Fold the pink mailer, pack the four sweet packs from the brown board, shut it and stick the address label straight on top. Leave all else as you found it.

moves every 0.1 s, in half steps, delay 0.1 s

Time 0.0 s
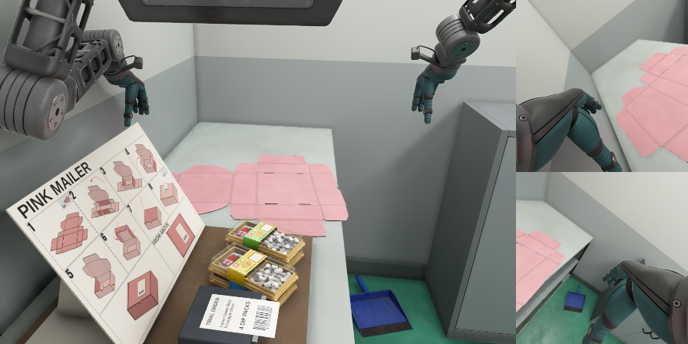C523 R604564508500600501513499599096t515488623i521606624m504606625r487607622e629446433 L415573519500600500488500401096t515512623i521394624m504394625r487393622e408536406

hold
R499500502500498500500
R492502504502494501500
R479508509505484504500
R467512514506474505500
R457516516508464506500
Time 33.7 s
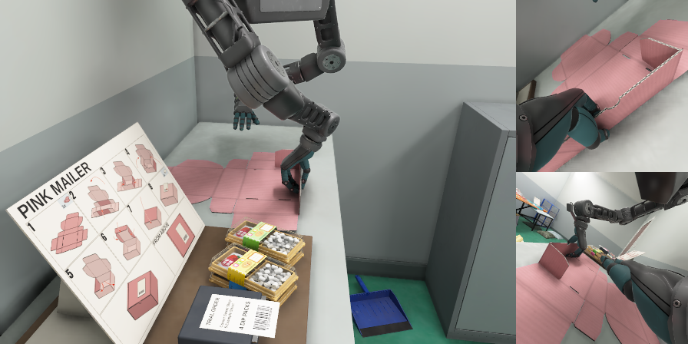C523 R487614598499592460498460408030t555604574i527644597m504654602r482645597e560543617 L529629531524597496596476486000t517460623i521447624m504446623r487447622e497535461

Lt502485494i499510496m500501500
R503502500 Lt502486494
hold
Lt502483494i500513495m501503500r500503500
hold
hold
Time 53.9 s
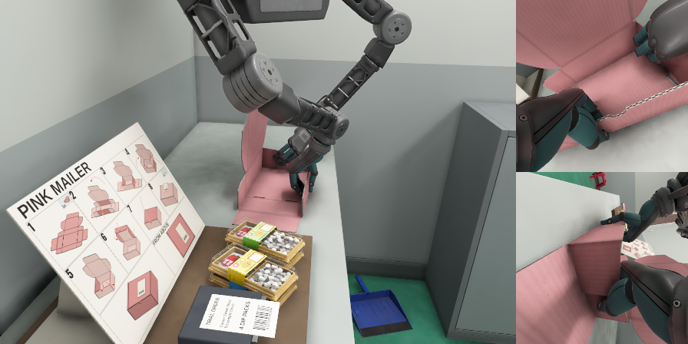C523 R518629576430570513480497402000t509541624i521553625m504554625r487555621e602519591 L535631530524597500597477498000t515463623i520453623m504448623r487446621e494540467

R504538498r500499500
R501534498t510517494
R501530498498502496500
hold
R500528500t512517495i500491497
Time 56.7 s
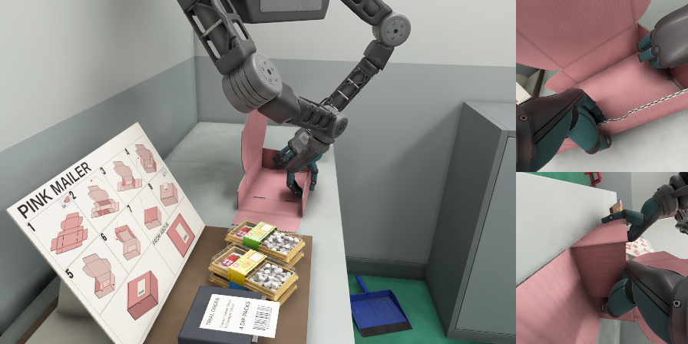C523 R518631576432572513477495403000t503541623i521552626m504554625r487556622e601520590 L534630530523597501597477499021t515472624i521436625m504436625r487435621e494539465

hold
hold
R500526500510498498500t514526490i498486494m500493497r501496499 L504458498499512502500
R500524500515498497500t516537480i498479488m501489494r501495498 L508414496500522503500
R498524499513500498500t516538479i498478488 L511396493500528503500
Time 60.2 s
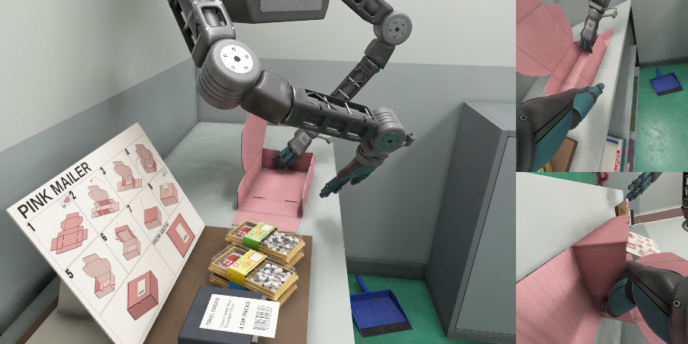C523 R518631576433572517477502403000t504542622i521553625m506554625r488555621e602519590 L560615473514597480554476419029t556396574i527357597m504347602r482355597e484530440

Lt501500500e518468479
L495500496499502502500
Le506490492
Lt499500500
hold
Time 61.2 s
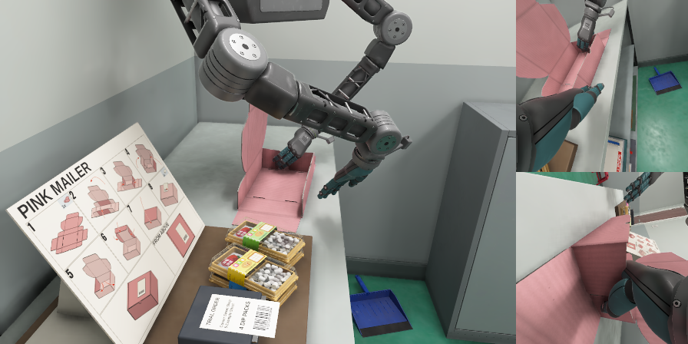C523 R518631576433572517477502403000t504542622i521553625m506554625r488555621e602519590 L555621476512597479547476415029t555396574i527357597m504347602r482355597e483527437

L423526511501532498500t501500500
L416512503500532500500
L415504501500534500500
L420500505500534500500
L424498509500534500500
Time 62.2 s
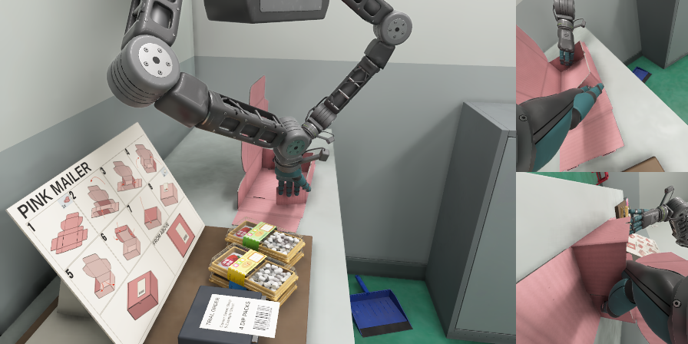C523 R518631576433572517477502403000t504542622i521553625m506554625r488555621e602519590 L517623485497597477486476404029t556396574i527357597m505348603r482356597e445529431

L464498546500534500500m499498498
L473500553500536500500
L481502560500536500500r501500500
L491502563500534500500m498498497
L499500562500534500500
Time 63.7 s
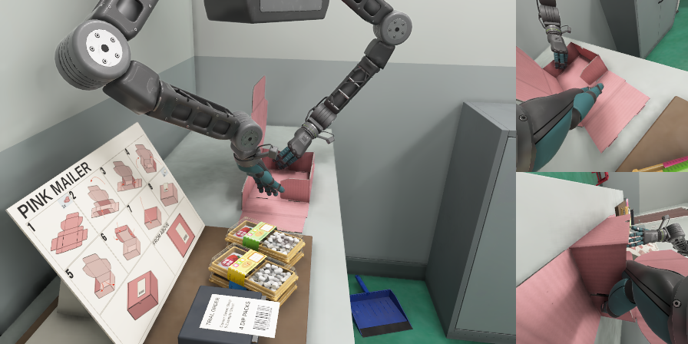C523 R518631576433572517477502403000t504542622i521553625m506554625r488556621e602519590 L494622478491596475464473410029t556396574i527357597m504347602r483356597e424518429

L417502440497480503500
L413502463499482502500
L414504503499484502500
L425504539499488502500
L460500571
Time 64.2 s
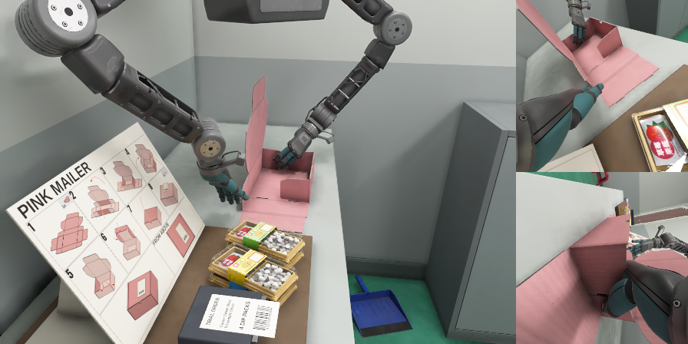C523 R518631576433572517477502403000t504542622i521553625m506554625r488556621e602519590 L473622474494596472479472406029t556396574i527357597m504347602r483356597e414507427

L498498582500498500500
L547498553
L581500513
L599500498499496502500e554548504
L599498510500490500500
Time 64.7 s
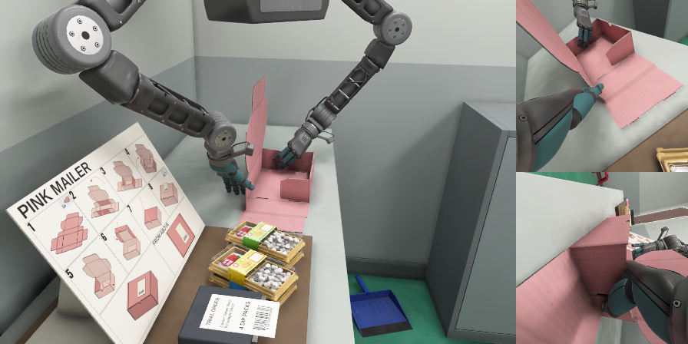C523 R518631576433572517477502403000t504542622i521553625m506554625r488555621e602519590 L485622485494596472481471406029t556396574i525357597m504347602r483356597e422518430

L596496526500486500500
L590498537500486500500
L573502559500486500500i503499499
L549504578500484500500i501499500
L516504592501482498500m503496495e540546539
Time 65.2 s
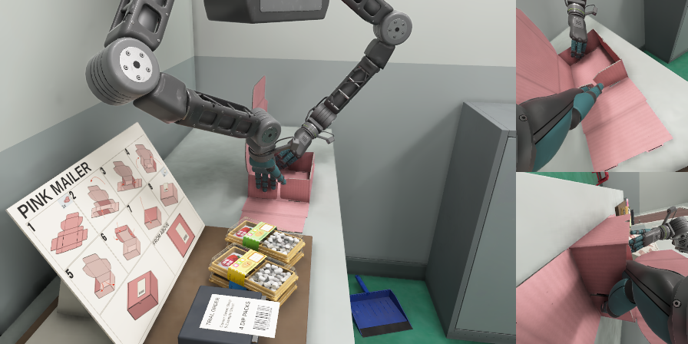C523 R518631576433572517477502403000t504542622i521553625m506554625r488555621e602519590 L506622498498596471495471404028t556396574i528356596m503349605r483357598e441531434

L489502587501482498500r500500501e517536538
L480502554i499500500e506520524
L491500516500496500500i500499499r499499500e502506507
L497500497i500499499r498497497
Lr498498497
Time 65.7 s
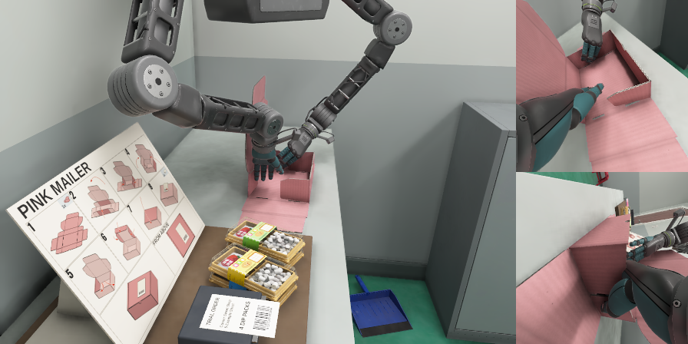C523 R518631576433572517477502403000t504542622i521553625m506554625r488555621e602519590 L505623510502596471503471404030t556396574i527355596m505346601r484356599e444536440

L496500492500502500500i500500499r497499499
L488496458503506500500r497499498
L481492421507510501500r497498497
L476492398510514501500i500499498
L476492401513516500500i500499498r498497496
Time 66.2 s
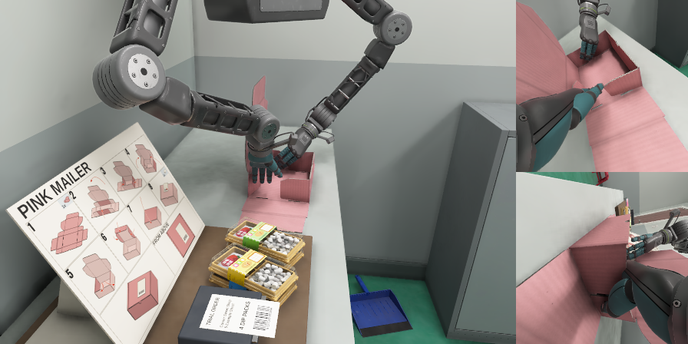C523 R518631576433572517477502403000t504542622i521553625m506554625r488556621e602519590 L502622497499597476496476403029t556396574i527358599m505346601r482357600e437528432

L479492401514516499500r499496495
L487492397515514497500r501497496
L500496398518510497500e473456477
L513500398521506497500r501498497e487470484
L517502399523504498500r500498498e498482490
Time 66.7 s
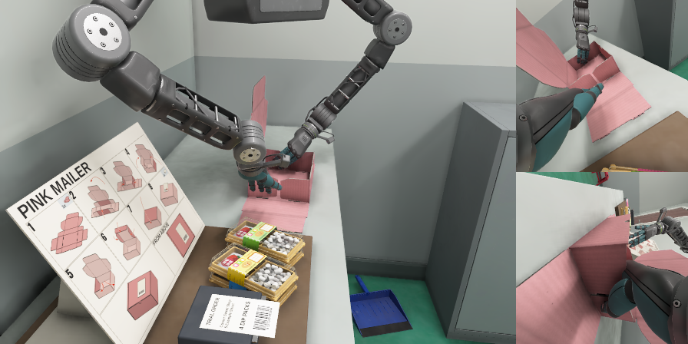C523 R518631576433572517477502403000t504542622i521553625m506554625r488556621e602519590 L500621472499600492485492401028t556396574i527359600m505346601r482356599e428515425

R500524500501500498500 L519502398524504497500r500498498
R500522503490500502500 L512514403527502496500r500498498
R502520504479500503500 L507522409528500495500r500498498
R500520506472500505500 L504516443518500494500
R500518506471500507500
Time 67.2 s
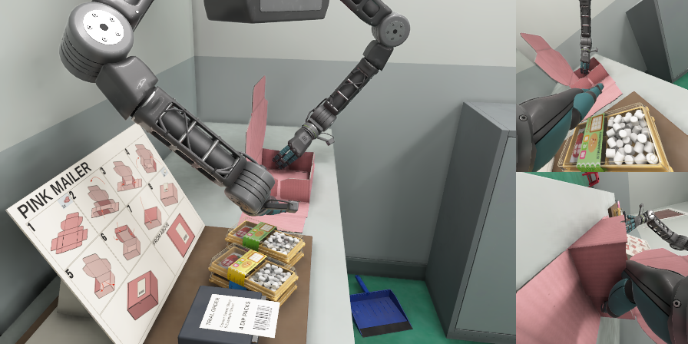C523 R518631576431572507477487403000t503543622i521551625m506555625r488557622e600521592 L503624449503599514483514402028t556396574i527359600m505346601r482354596e432517425

R502516507469500505500 L500502500500500500500
R502514507469498505500
R501514508471498507500
R500514506471498507500
R497512503479498506500 L498500499
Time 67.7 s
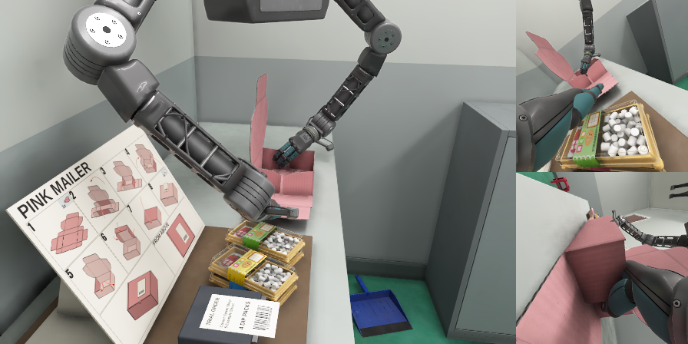C523 R518631576428569488477461411000t503543622i521550625m506555625r488560623e595527595 L504624449503599514483514402028t556396574i527359600m505346601r482354596e432517425

hold
hold
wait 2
L499500502
hold
hold
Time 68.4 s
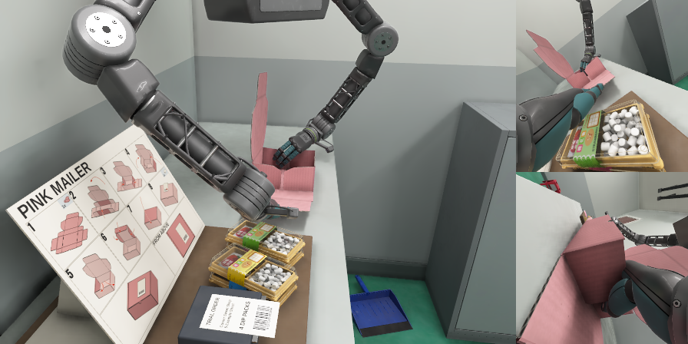C523 R518630577428568486478459412000t503544622i521550625m506555625r488560623e594527595 L504624449503599514483514402028t556396574i527359600m505346601r482354596e432517425

hold
R499514502484498507500
R499516504469498508500
R499516504476498506500
R497514500489498507500
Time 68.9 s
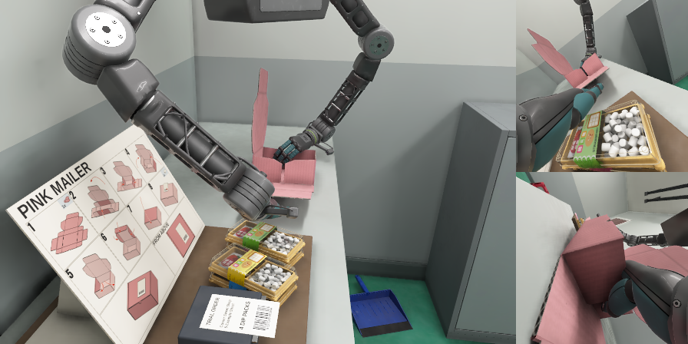C523 R519630577427565478478447418000t503544622i521550625m506555625r488560623e591531596 L503624450503599514483514402028t556396574i527359600m505346601r482354596e432517425

hold
R497514497
R497516497495498506500
R498516499482498509500
R497518500471498509500
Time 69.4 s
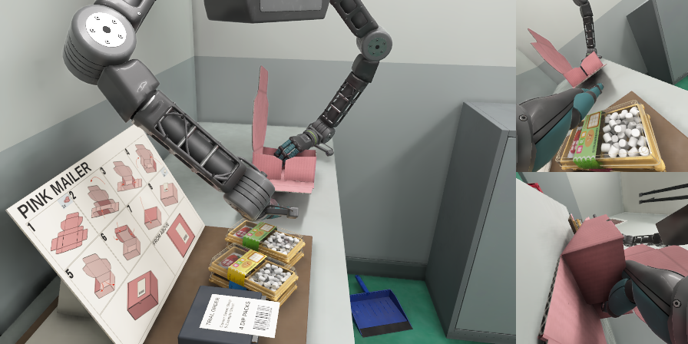C523 R519630577427563475478443421000t503544622i521550625m506555625r488560623e589532596 L504624450503599514483514402028t556396574i527359600m505346601r482354596e432517425

R496518499477498509500
R497516495
hold
hold
L513502532503498500500
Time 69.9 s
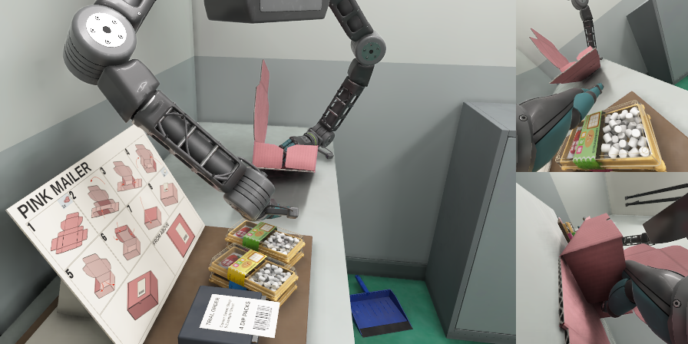C523 R519630578426560470478436426000t503544622i521550625m506555625r488561623e586535597 L504624450503599514483514402028t556396574i527359600m505346601r482354596e432517425

L527504567506496500500
L534506587507494498500
R496516492499498507500 L531504578506494500500
R496516489512498505500 L525500558506498500500
R496516489526498504500 L516496534506500500500
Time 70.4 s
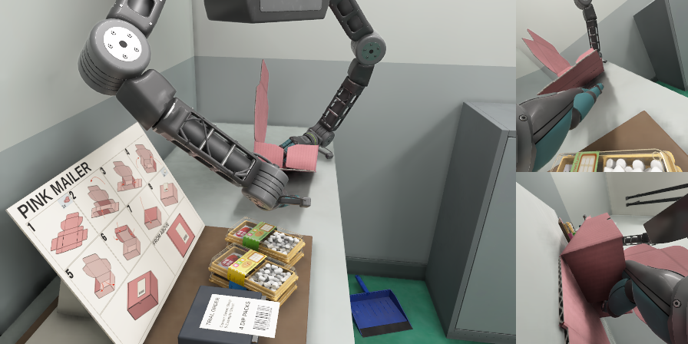C523 R519631578427562472478439424000t503544622i521550625m506555626r488561623e588533597 L511625469503598520487520403028t556396574i527359600m505346601r482354596e438523428

R496516486534498503500 L505496512
R496516489536498501500
R496516489536500501500
R496518489537500500500e517486470 Lm499500500
R498518490538500498500
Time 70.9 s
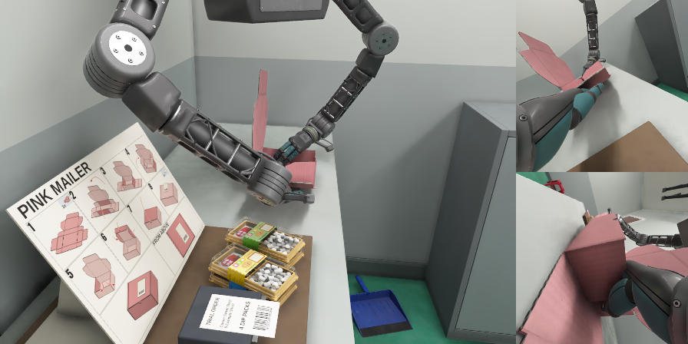C523 R518631577429570492478468408000t503543622i521552625m506555625r488558622e596525594 L512624471503598521487521403028t556396574i527359600m504347602r482354596e438523428

R499518489538500498500
R498520487538500498500
R498522487539500497500
R498522487541500498500 Lm500498498
R499524489538500498500 L497494500
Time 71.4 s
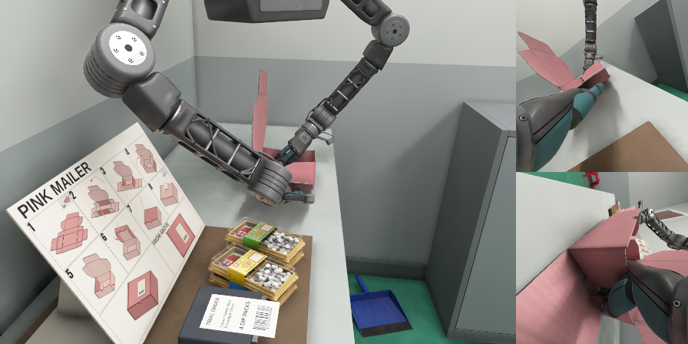C523 R518631577432572515478500402000t504541623i521553626m506554624r488553621e601519590 L512625471503598521487521403027t556396574i527359600m504348604r482354596e438523428

R499524492527500499500 L500480521m500497497
L504466545m500497496r500499499
L506464560
R500522500 L507468566m500496496
L507476569m500496495
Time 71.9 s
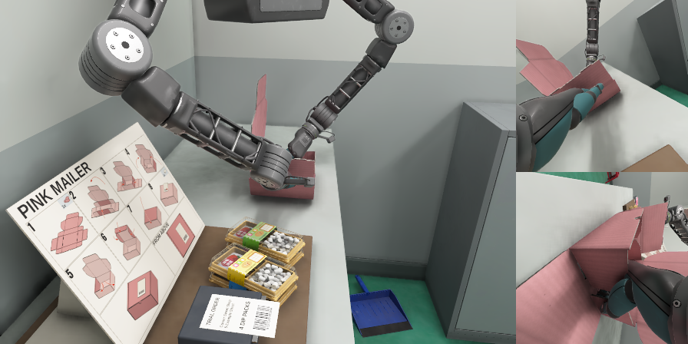C523 R518631576432570523478510403000t504540623i521553625m506553624r488553621e602518588 L513618483503598520487521403027t556396574i527359600m504348603r482353596e437522427

L506482568m500496495
R500522500503500500500 L502492547m501496495
L500498521m501494493
hold
Lm500494493
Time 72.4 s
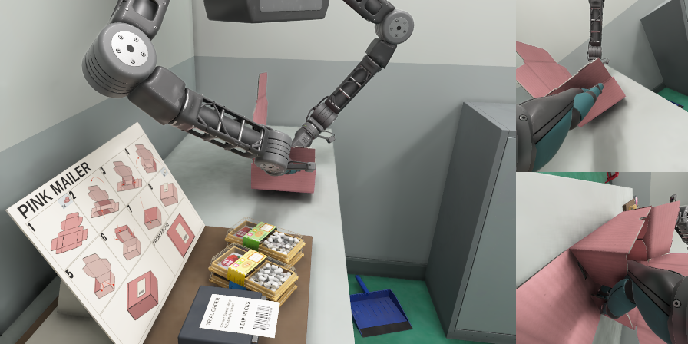C523 R518631576432570523478510403000t505539623i521553625m506552624r488551620e602518588 L515615491503598522487522403027t556396574i527359600m504349604r482353596e439523428

R500522497506500500500 Lm500493492
R500520497512500502500
R498520496516500503500 Lm501494492
R497518495517502504500 L498502506m501496495
R495518496520502504500 Lm501498497
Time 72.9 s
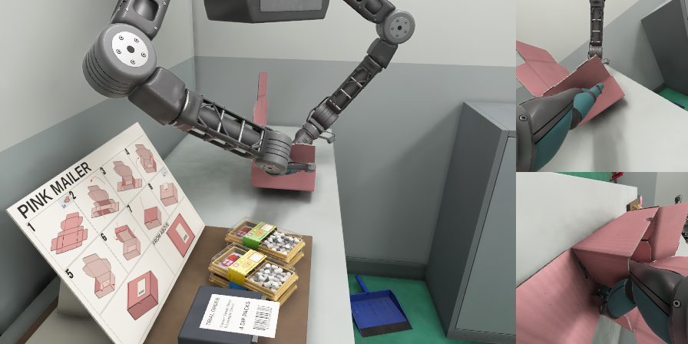C523 R518631576431567527478516404000t506538624i521553625m506552624r488551620e603517585 L515615492503597522487523403028t556396574i527359600m504346602r482353596e439524428

R495516496520502504500 Lm500495493
R495514496520502504500 Lm500496495
Lm500493491r500501501
hold
Lm501490487
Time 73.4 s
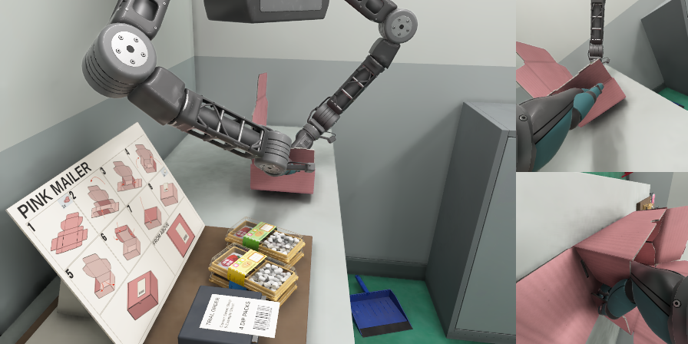C523 R518631576430564532479523405000t507537624i521553625m506552624r488551620e603517582 L514615491503598522487522403026t556396574i527359600m504351606r482355597e439523428

Lm501490488r500501500
R495516496509504505500 L499502504m501490487
R495514496509504511500 L498506487m502489486
R495512496510504516500 L494510466m502489486r500499500
R495512496510504519500 L493510452
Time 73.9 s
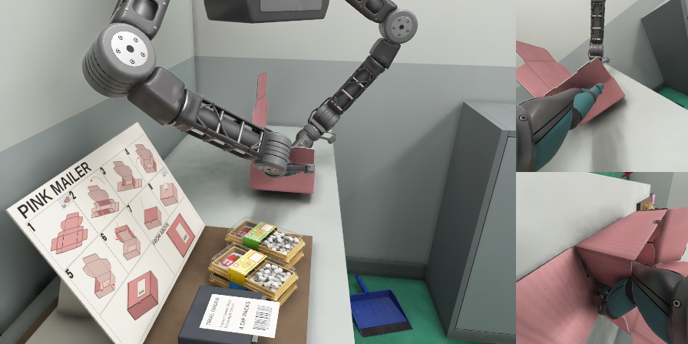C523 R518630576428562532478523405000t508538624i522553625m506552624r488551620e603517579 L514617489503598521487522403029t556396574i527359600m504346601r482355597e438523428

R495510496512504520500 L494510448m501493489
R497510500509502523500 L493512449m500494491r500500499
R496508505509502526500 L493512452m500497495r500499498
L496508471m500498497
R496512505507498519500 Lm500500499r500499498
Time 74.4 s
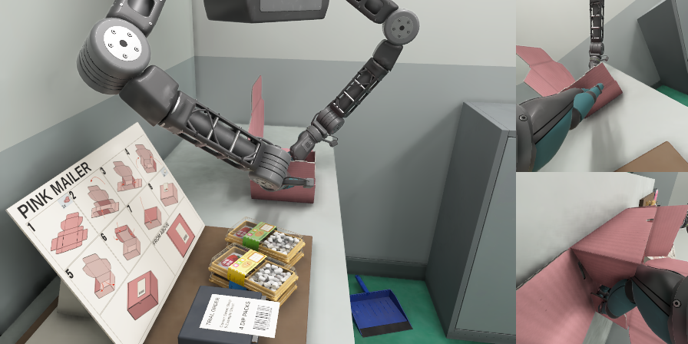C523 R518629575426556536473524407000t508539624i522553625m506552624r488551620e602517570 L512619477503598521487521403032t556396574i527359600m505339591r482356599e437522427

Lm499501500
Lm499502502r500498497
Lm499504505r500497497
Lm499505507
Lm500505507
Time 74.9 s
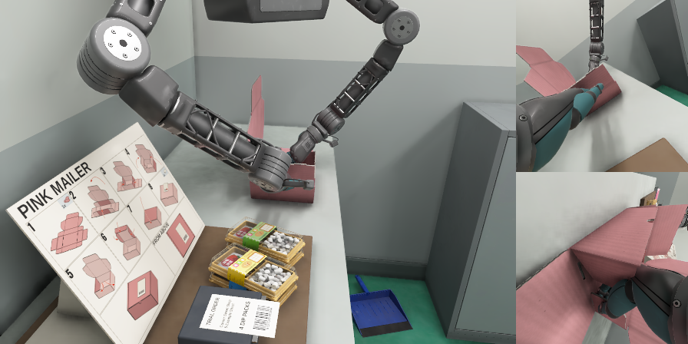C523 R518629575425556536473525407000t508539624i522553625m506552624r488551620e602517570 L512619477503598521487521403030t556396574i527359600m504343596r483355598e437522427

Lm500504505r500498497
Lm500503504r500499498
Lm500501501r500500499
Lm500501501r500501501
Lm500501501
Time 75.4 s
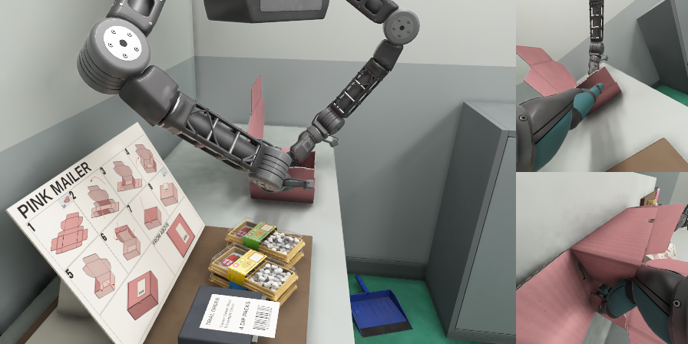C523 R518629575425556536473525407000t508539624i522553625m506552624r488551620e602517570 L512619477503598521487521403028t556396574i527359600m504348602r483355596e437522427

L500498506
L503492524m500501501
L508486541
L508486549m500499500
L507488551
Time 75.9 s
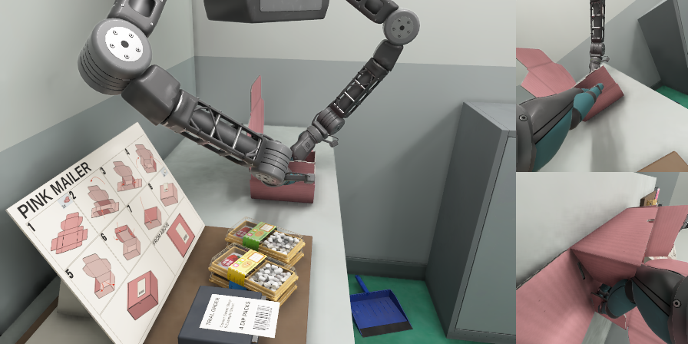C523 R518629575425556536473525407000t508539624i522553625m506552624r488551620e602517570 L514617484503598521487521403027t556396574i527359600m504349604r483355597e438522427

L506490552m501498499
L505494546m501497496
L504496527
Lm500496496
hold
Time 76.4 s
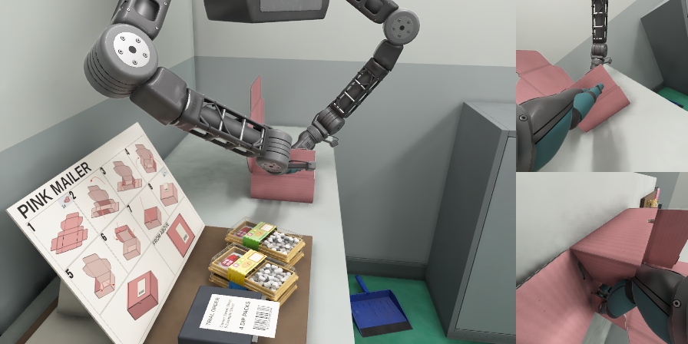C523 R518629575425556536473525407000t508539624i522553625m506552624r488551620e602517570 L515615492503598521487521403028t556396574i527359600m504348603r483355597e439524428

Lm500496496
hold
Lt501501501i500501501m500499498
Lt514512507i499507507m500503503r500501501
Lt523539524i497518515m500517513r501508508
Lt509568541i496524518m500531520r503517515
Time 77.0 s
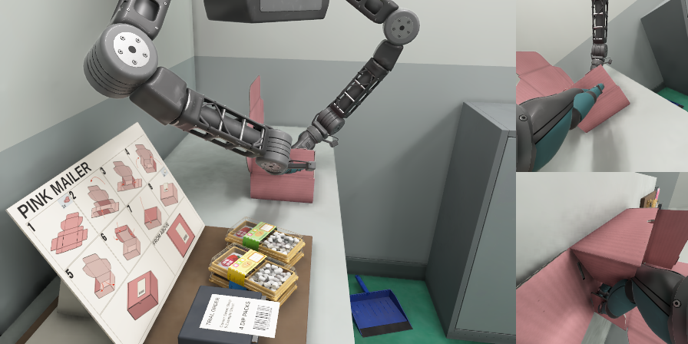C523 R518629575425556536473525407000t508539624i522553625m506552624r488551620e602517570 L515615492503598521487521403031t563402578i526364606m504348603r483356598e439524428

Lt471588544i496524514m500534517r504523517
Lt441582527i497517508m500529510r504527516
Lt448552510m500519505r502520509
Lt471526498r501516506
Lt491510497m500505501r500507502
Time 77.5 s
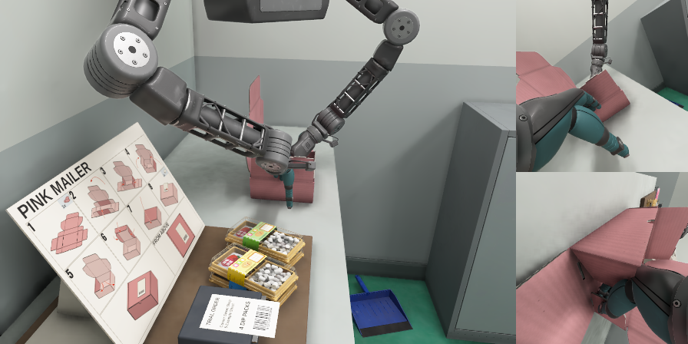C523 R518629575425556536473525407000t508539624i522553625m506552624r488551620e602517570 L515615492503598521487521403096t522506625i521394624m504392625r487389620e439524428

Lt495504498m500503500r500502501
hold
Lt498501500
Lm499500500
Lm499499500
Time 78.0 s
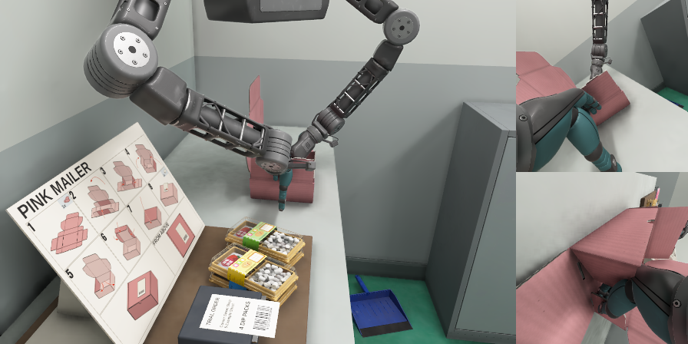C523 R518629575425556536473525407000t508539624i522553625m506552624r488551620e602517570 L515615492503598521487521403096t515513623i521394624m504396625r487393622e439524428

hold
Lm500498500
hold
L500498506501498498500t500495502i500509502m500505500r500505500
L503488518503492500500m500504500
L507478529506486500500i500507501m500504500
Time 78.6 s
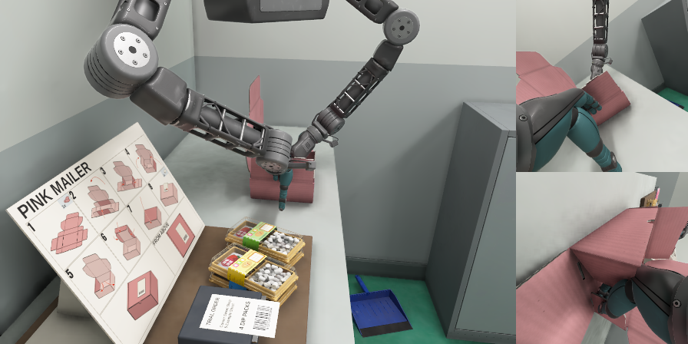C523 R518629575425556536473525407000t508539624i522553625m506552624r488551620e602517570 L515614494503597522489522403095t515509624i521401626m504399626r487397622e440524428

L508474533508484499500t500494501m500504500r500504500
L506474534508484499500t500496501i500499500m501500500r500505500
L507474535507484501500t500488502i500506501m500503500r500504500
L507480532510488501500t500478502i500513501m500505500r500506500
L505494528518494500500t501465500i500521501m500510500
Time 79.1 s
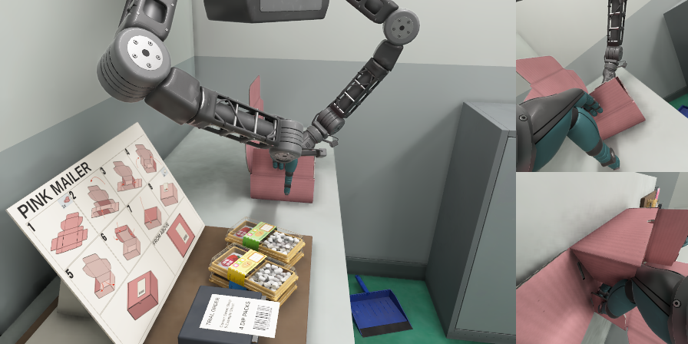C523 R518629575425556536473525407000t508539624i522553625m506552624r488551620e602517570 L517608503500596530503530405074t515496627i521409626m504405626r487403622e445526429

L502508525526498501500t502463495i500521499m500510499r500505500
L502514525530500502500t502471493i500517498m500510499
L502514525528500501500t499519499i500492499m500505500r500508500
L502514525528500501500t498536501i500480499m500494500r500501500
L502514525526500501500t498524502i500491500m500503501r500510500
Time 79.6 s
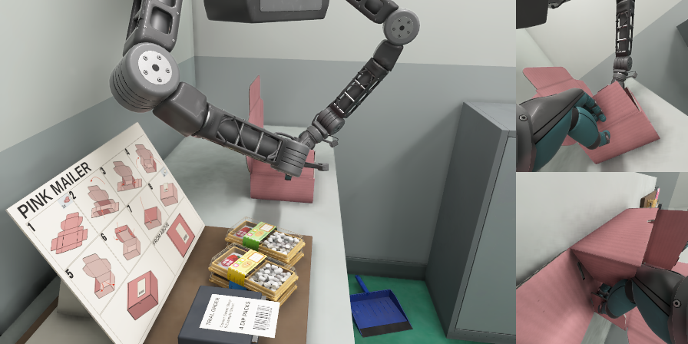C523 R518629575425556536473525407000t508539624i522553625m506551624r488551620e602517570 L518610510498585553504553415048t515481625i521420626m504416625r488412622e447533435

L502512523517500501500m500504500
L500512521510500501500m500506500
L500514521507500501500
L500514521507500501500i501498500
L500512521506500500500
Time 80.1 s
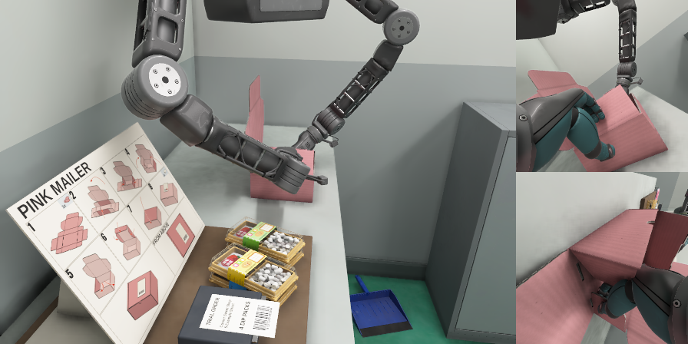C523 R518629575425555536473525407000t508539624i522553625m506551624r488551620e602517570 L518612516498577563503563423051t515487625i520423625m504419625r488419622e450538441

L500512521506500500500i502495501
L500512521507500501500
L499514520500500503500t500498500i500500501m500501500r500504500
L500512518483500501500t501487498i499509499m500504499
L500510518472500499500t502473494i499517497m500508498
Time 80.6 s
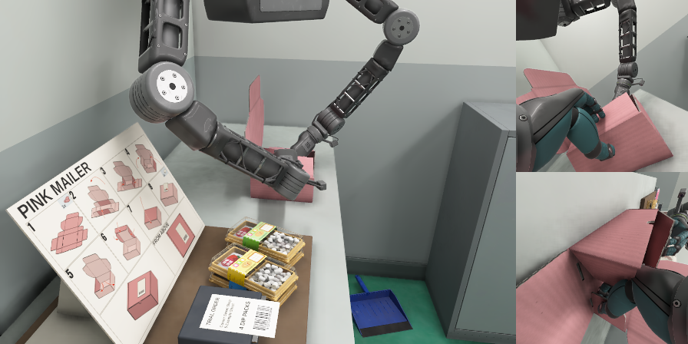C523 R518629575425555536473525407000t508539624i522553625m506551624r488551620e602517570 L519615521498577563503563423048t515484624i521422626m504421625r488422622e451540444

L500510516467500498500t503464489i499523494m500512497
L500510513466500500500t502476493i499518496m500509498r500507500
Rt512542478r500499500 L501508514467500498500t502486497i500511498m500505500r500509500
L501508511470500498500t503495500i500503501m500501502r500509500
L498512509470500498500t503501501i501498501m500498502
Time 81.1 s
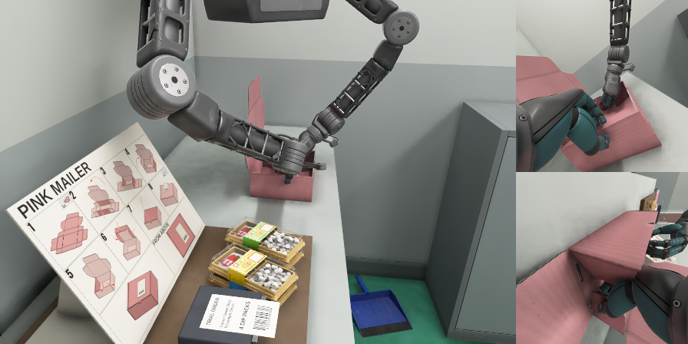C523 R518629575424555535474524407000t508538624i522553625m506551624r488550620e602517571 L519617522499592538503538408022t514470622i521435624m504431623r488431622e453536439

L499516507469500500500t503504501i500496501
L499520507467500498500t503504501m500498500
L499522504472500499500t502504501i500496501
L498514499484500500500t500503501m500498500r500501500
Lt500503501
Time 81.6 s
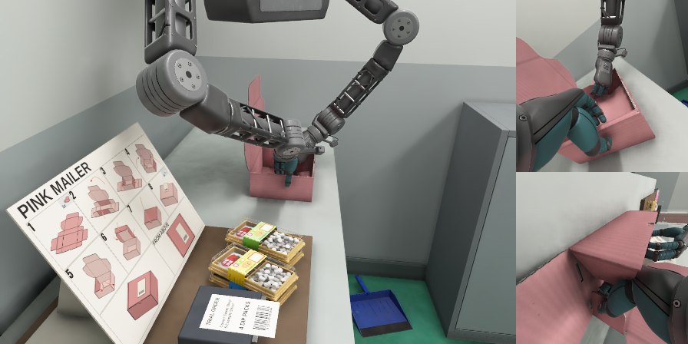C523 R518629575425555536474525407000t508539624i522553625m506551624r488550620e602517570 L519620523499599516503516401031t516475623i521431625m504428625r487431622e459534437

Lt500503501
Lt500504501i500496501m500499501r500495500
L497508497496500499500t500499500i500499500r500499500
L496514502488502498500t500492499i500503500m500501500r500501500
L493520505480502499500r500501500
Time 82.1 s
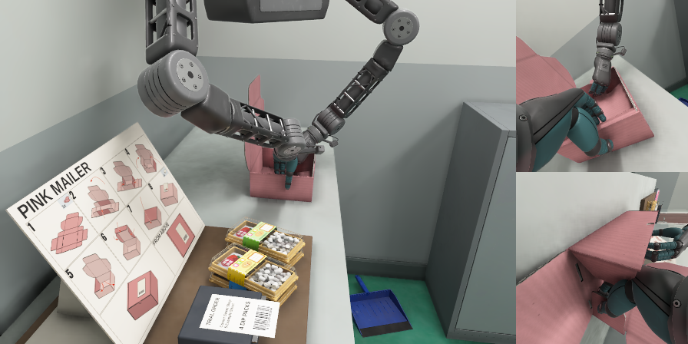C523 R518629575424555536474525407000t508539624i522553625m506551624r488550620e602517570 L519621524500599513503513401033t515477624i521430625m504427625r488428622e459535437

L493524505477502499500r500501500
L492524504482506500500t500493499i500502500m500502500r500501500
L490524502489514501500t500492499i500502500
L489524501496520502500t501491499m500502500r500501500
L489524501499522502500t501489498i500503500m500502500r500501500
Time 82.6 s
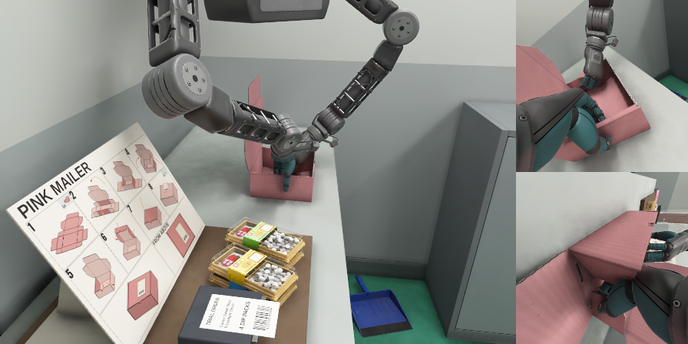C523 R518629575424555536474524407000t508539624i522553625m506551624r488550620e602517570 L518625524501600501493501400027t516474624i521434625m504429625r488430621e459537440

L488522498502520501500t500488497i500503499m500503499r500501500
L490518497506512500500t499487497i500504499m500503499r500502500
L490514494508504499500t499487497i500504499
L489512491510500501500i500505499m500502500r500502500
L491512489509500502500t498488497i500507498r500502500
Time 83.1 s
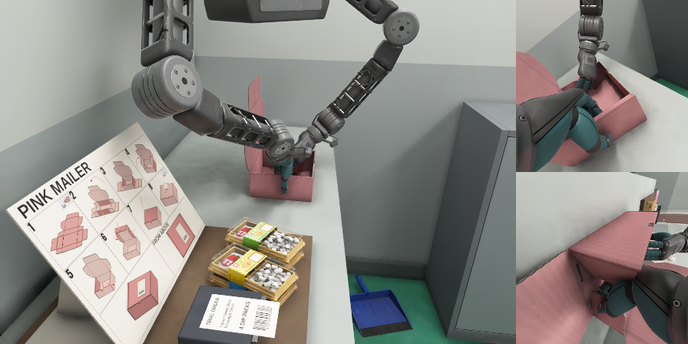C523 R518629575424555535474524407000t508539624i522553625m506551624r488550620e602517570 L518626523502600506484506401021t517469623i521434625m504432624r488432621e455536439

L492512488507500501500i500510498
L490512487508500499500t498488497i500512497m500505499r500503499
L490512484510500501500t498488496i500513496m500505498
L492510485507500501500t498488497i499515496m501506498
L492510485507500501500t497488496m501507497r500504499
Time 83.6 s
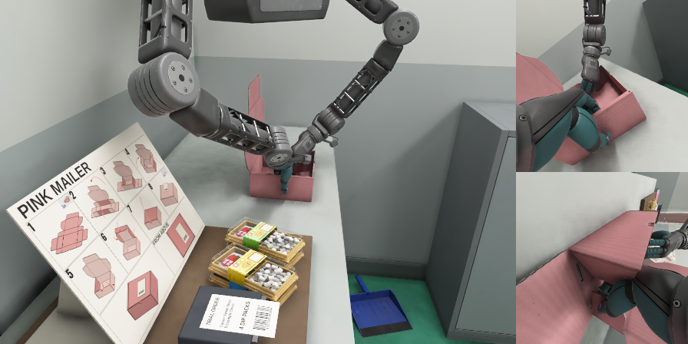C523 R518629576425555536474525407000t508539624i522553625m506551624r488550620e602517570 L517626522503599515485515402018t517465622i521432625m504432625r487432621e454535437

R496514499 L492510485507500501500t497488496i499517495
L492508488
Lt498487496i500518494m500508497r501505499
Lt498486495i499518494m500508497r501505499
hold
